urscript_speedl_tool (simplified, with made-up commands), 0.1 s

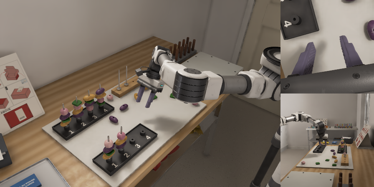R 46 714 927, -29 91 -31, -73 0 69, 45. Base. Camera 1643, 3 58 81, 100 -5 0

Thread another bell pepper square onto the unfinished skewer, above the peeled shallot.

speedl(in_tool([-0.209, 0.096, -0.050, -0.02, 0.01, 0.07]), a=5)
rq_move(150)
set_base([0.000, 0.000, 0.00])
